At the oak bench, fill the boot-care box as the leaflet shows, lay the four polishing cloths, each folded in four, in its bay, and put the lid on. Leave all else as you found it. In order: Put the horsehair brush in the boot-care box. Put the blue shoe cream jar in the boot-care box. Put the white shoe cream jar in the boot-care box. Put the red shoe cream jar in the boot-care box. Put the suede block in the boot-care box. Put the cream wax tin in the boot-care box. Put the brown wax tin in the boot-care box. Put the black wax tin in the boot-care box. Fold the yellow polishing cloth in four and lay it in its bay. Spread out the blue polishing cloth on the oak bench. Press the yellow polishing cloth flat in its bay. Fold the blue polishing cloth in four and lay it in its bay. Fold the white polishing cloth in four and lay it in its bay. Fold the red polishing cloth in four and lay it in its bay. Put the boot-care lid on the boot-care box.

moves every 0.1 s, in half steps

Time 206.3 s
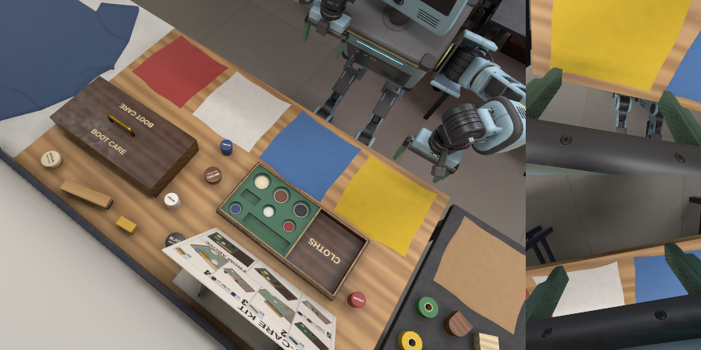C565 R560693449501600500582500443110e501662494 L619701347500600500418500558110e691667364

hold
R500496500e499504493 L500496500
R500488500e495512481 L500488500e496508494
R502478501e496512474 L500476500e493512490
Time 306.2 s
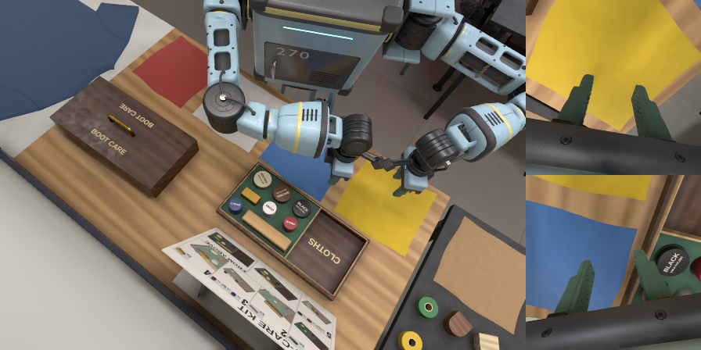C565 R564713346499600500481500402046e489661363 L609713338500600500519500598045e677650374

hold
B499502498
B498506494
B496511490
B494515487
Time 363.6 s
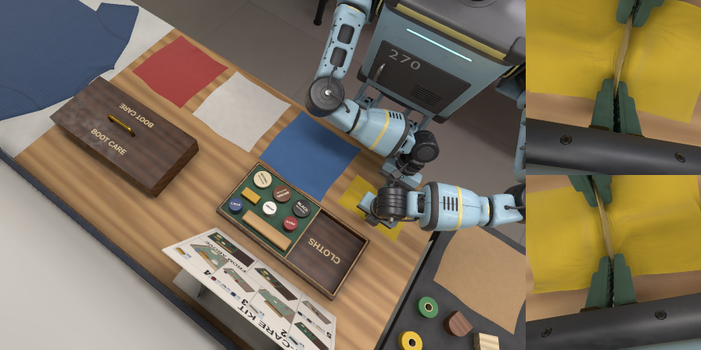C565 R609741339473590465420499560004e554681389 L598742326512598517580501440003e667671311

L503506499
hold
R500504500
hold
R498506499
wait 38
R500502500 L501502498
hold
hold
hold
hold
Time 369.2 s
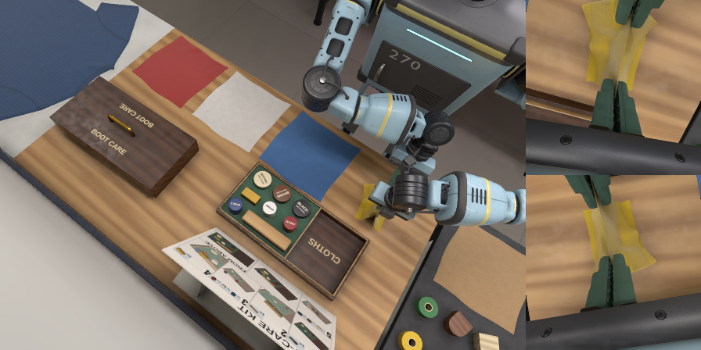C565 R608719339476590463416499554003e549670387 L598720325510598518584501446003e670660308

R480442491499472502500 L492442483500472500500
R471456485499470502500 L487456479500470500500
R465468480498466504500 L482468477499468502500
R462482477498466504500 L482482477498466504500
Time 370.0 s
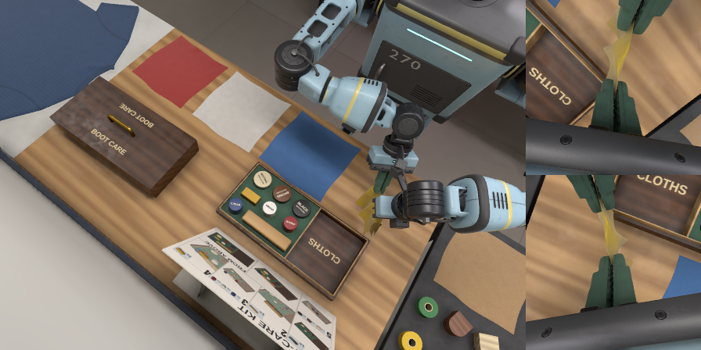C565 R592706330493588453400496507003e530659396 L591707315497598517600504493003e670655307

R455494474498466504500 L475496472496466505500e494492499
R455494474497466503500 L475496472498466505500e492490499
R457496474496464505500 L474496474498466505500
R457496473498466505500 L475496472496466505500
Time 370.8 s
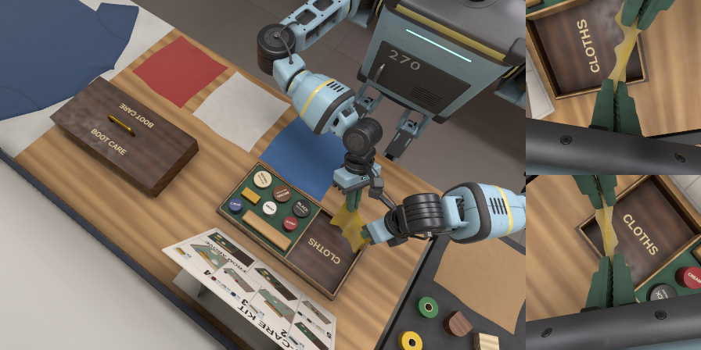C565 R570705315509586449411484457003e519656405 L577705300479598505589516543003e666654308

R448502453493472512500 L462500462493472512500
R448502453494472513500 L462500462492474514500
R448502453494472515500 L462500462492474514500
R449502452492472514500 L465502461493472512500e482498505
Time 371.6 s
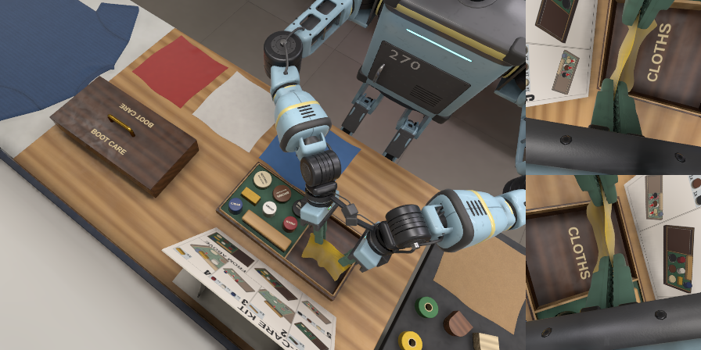C565 R550707296514583446438464430003e523657401 L562707285463592485562536570003e658656310

R468526464493488510500 L475526467493488510500
R478522475497492507500 L484520478495492507500
R490512487498496505500 L493512486
hold
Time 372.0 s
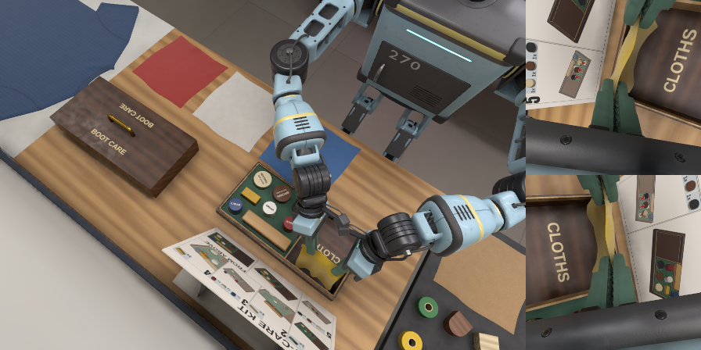C565 R545711290513582444445459427003e528660397 L558712279460589480555541572003e654659312

L500500500499500502500
R497500501
hold
hold
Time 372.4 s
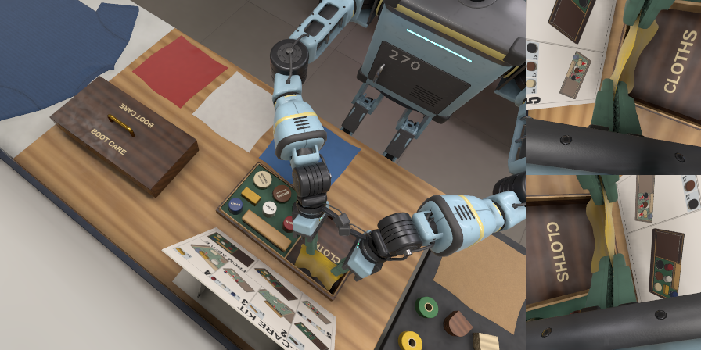C565 R544711290513582444445458427003e528660398 L558712279459589480555542572003e655659312

hold
hold
hold
hold
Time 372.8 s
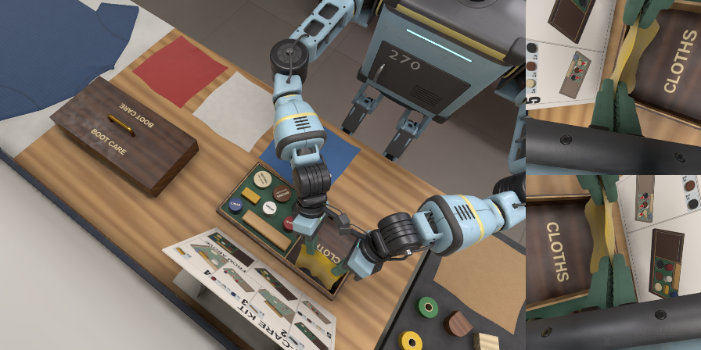C565 R545711290513582444445458427003e528660398 L558712279459589480555542572003e655659312

hold
hold
R501508503 L502506501
R504516506 L505516504
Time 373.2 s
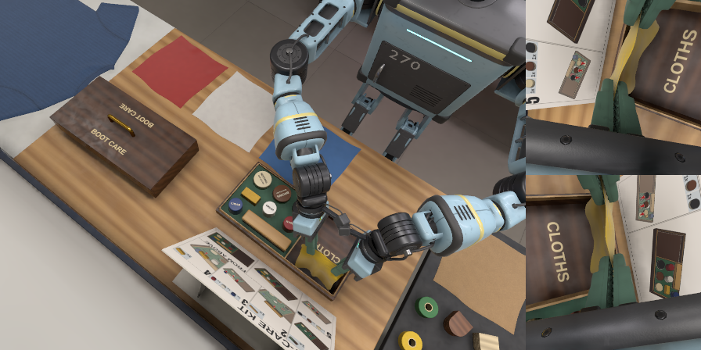C565 R545711290513582444445458427003e528660398 L558712279459589480555542572003e655659312

R507524510497500501500 L508524508497500501500
R508528512 L509528510
R509528515497500501500 L511526514497500503500
R510524517497500503500 L512524516497500503500
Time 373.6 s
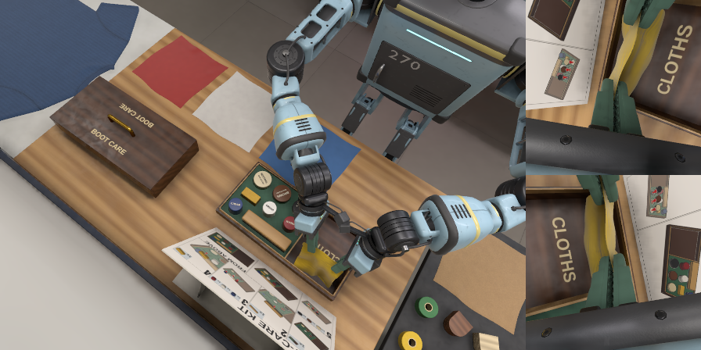C565 R547718293512580442446456428003e526663400 L560718282458588478555544571003e658663311

R514522519 L512524516497500503500
R514522519497500501500 L512522516
R514522519497500503500 L514522519497498501500
R515522520497500503500 L515524520495500502500e519506497
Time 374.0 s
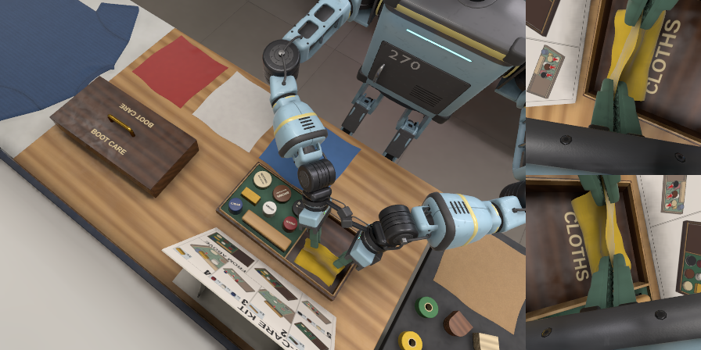C565 R549722296511579440446454429003e523666403 L563723286457587476554546571003e663666310

R515522520497500503500 L514522519e519504497
R515522520 L514520517497500503500
R515524520499500502500 L514524519497500503500
R514518519497500503500e492504509 L514522517497500503500
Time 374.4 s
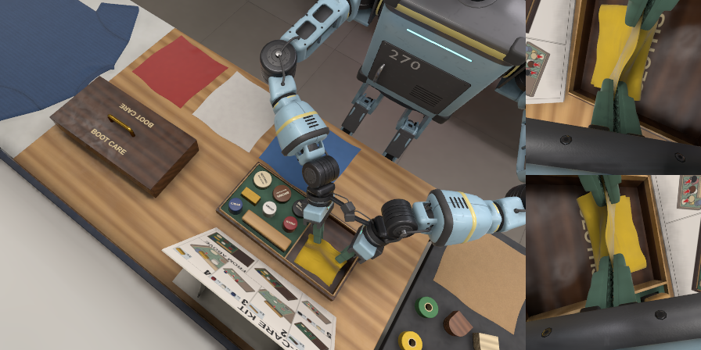C565 R553728301509578438447451430003e522668406 L566728290454585473553550569003e667667310

R515520520497500503500 L515522520497500501500
R514520519497500503500 L515520520497500501500
R515520522 L516520518497500503500
R516520522497498501500 L515522520
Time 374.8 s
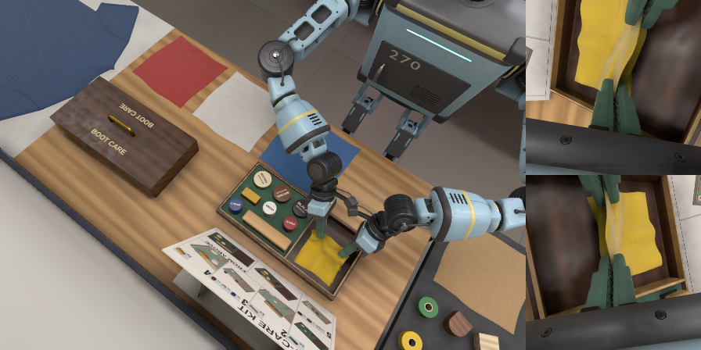C565 R556732306507577437448449431003e521670408 L570733295453584472552552568003e671671310

R515518520 L515520520497500501500
R515518520497500501500 L515518520497500501500
R512516516 L513516515497498501500
R508510512499500502500 L509510510
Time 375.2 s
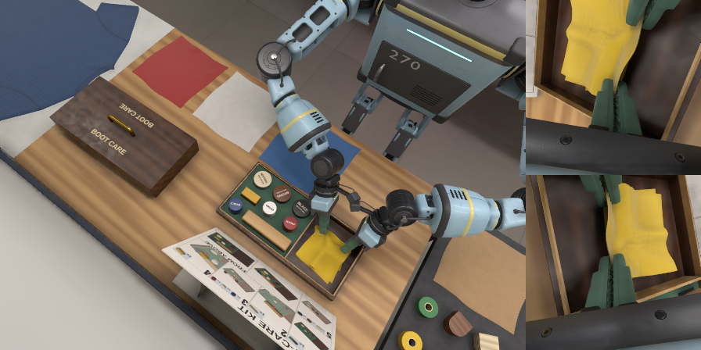C565 R559736309507576435449447432003e520674410 L573736298452583470551554567003e674673310

R504506506499500502500 L504506506
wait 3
L500500500
hold
hold
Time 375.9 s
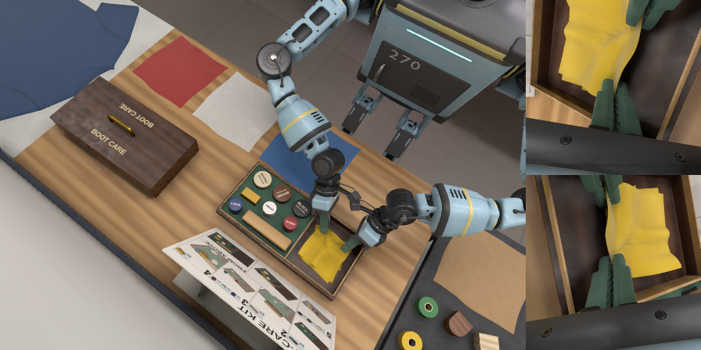C565 R560737310506576435449447432003e520675411 L573737299453583470551554567003e675674310

R504500506 L505502504
R507500510 L507502510
R505502509 L506502507
hold
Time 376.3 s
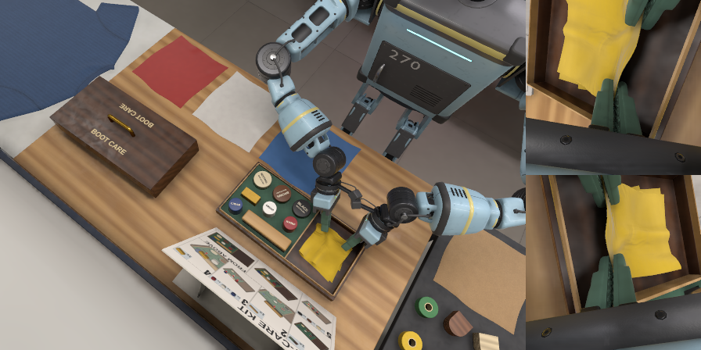C565 R561737311506576435449446432003e520675412 L574737300453583470551554567003e675674310

hold
R500500500
R500500500500500500514 L502500501500500500514
hold
L500500500
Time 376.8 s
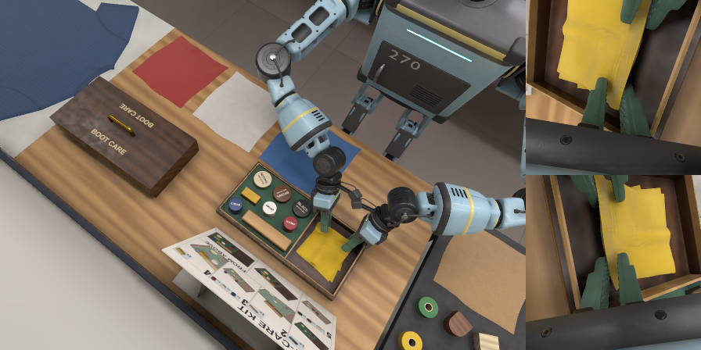C565 R561737311506576435449446432017e520676412 L574737300453583470551554567017e676674310

hold
hold
hold
R507480510503500499500 L507480510503500499500
R512460518506500496505 L512460518506500496505
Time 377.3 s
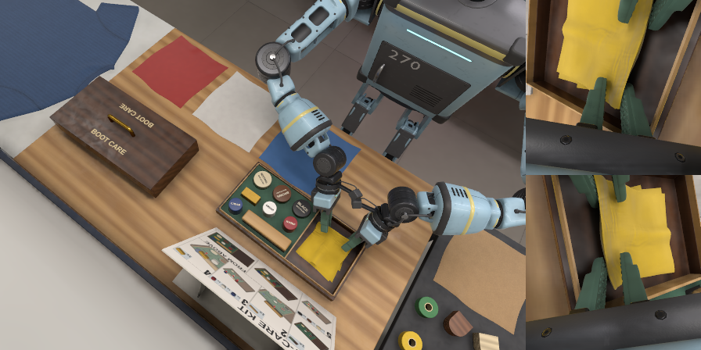C565 R561735312507576436449447432017e519675412 L575736301453583471551553568017e676674310

R514440523513500490500e483454499 L516440524512500492500e506458487
R515434531519500486509e481446498 L515432531517500486504
R503436543522502490500e479446508 L512436538517500481500
R490454559526504496513 L510452548515498480504
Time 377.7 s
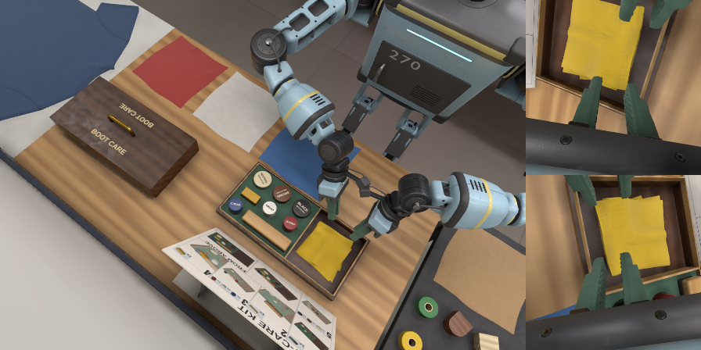C565 R564722319512583445445460427017e515664413 L578723308461590480556540573026e676664308

R476464570526506500500 L505462554511498481500
R470478579524508504509 L503478558507498479503
R467482581524508506500 L502480560505498478500
R467484581524508506504 L502480560507496479504
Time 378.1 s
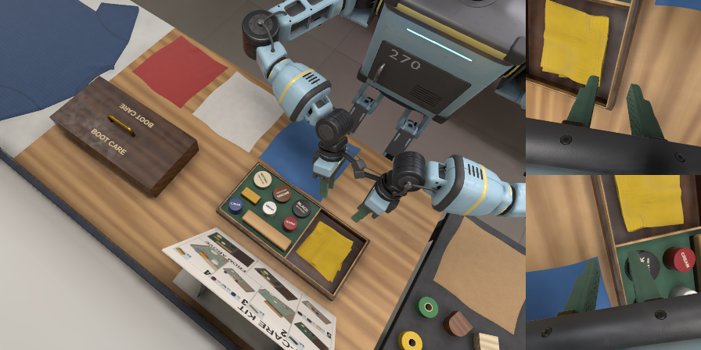C565 R559716334509591459442471424033e509657420 L579717318474595484559529575033e667660308

R467482581524508506500 L503480558506496481500
R467482581524508506500 L503482558504498480500
R468490582524506506500 L498488560505500483500
R468496584522504505504e479478543 L492494564506498487504
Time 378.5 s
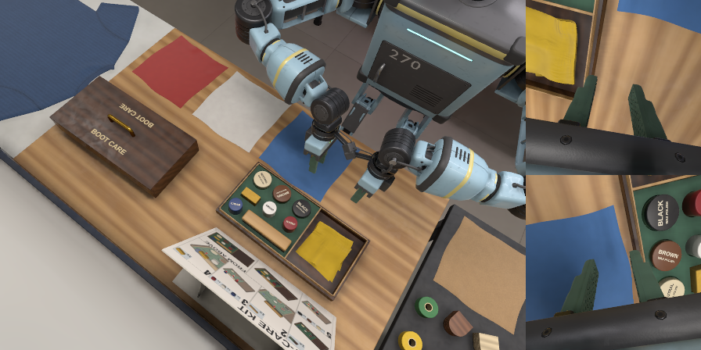C565 R552712352503597475439482423037e504652429 L580712332489599487561517577037e657657311

R468504582518502504500 L489504565507498490500e456498516
R468508582514500502500 L485508565508500492500
R468510582514500502500 L482510566509500495500
R468514582515500500503 L484514567509500495503
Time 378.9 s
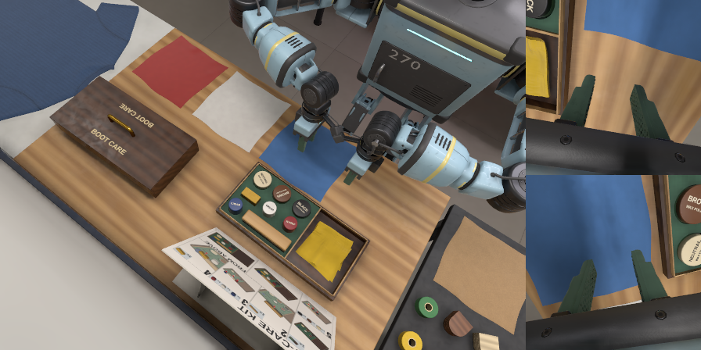C565 R546713370501599487438491422041e500650441 L578713346496600492562508578041e647658315

R469512580514500502500 L484512567509500495500
R472512579514500502500 L483510564508500497500
R476508564511500500500 L486510553505500498500
R483506545508500501500 L490508537503500497500
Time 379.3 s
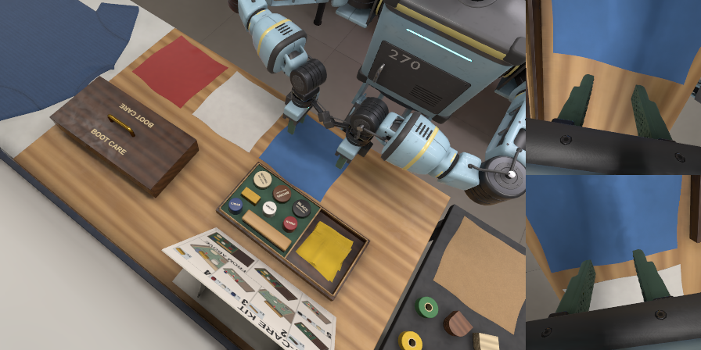C565 R539716388501600498438498421044e498650455 L574716360499600498562502579044e639662320

R492504523 L496504518
hold
L500500500
hold
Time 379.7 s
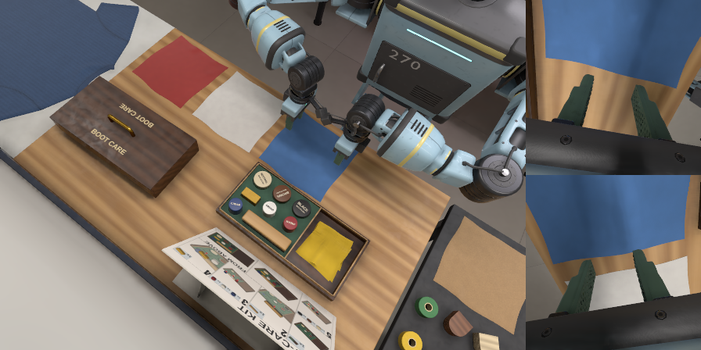C565 R538716392500600500438500421044e498651457 L574717364501600499562500579044e638662322

hold
hold
R500514500 L500514500
R499530502 L500530500
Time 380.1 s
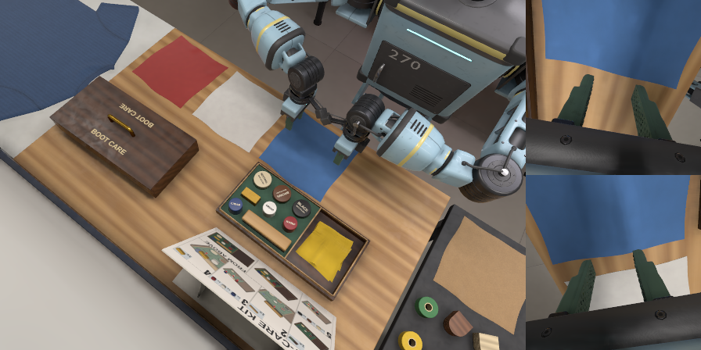C565 R538718392500600500438500421044e498651457 L573718364500600499562500579044e638663322

R498544504 L499546502
R497550503e501516498 L498554504
R497554503e502516496 L498558505
R498556504e502520496 L500556504
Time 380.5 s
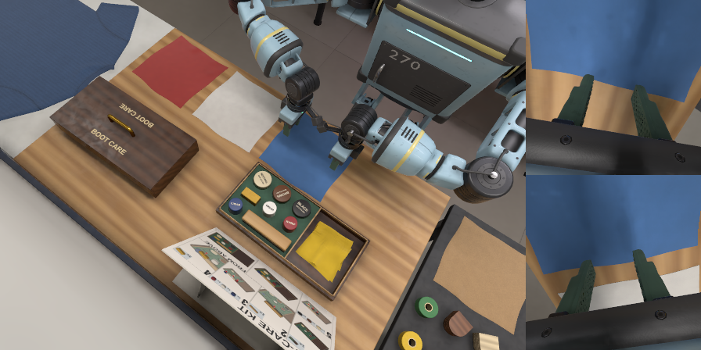C565 R537728393500600500438500422044e498655457 L573729365501600499562500579044e638669323

R498556504 L498556504
R498554504 L500556504e498522510
R499542502 L498544504
R499532502 L499532502
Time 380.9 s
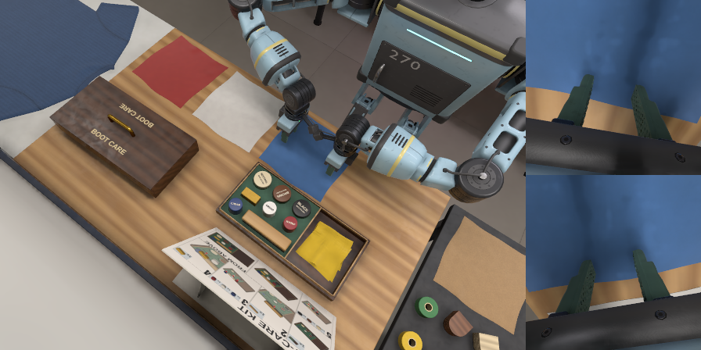C565 R537740394500600500438500422044e499660456 L573740366501600499562500579044e638674325

R499516502 L500518500
R500504500
hold
R500500500
R500500500501500498500
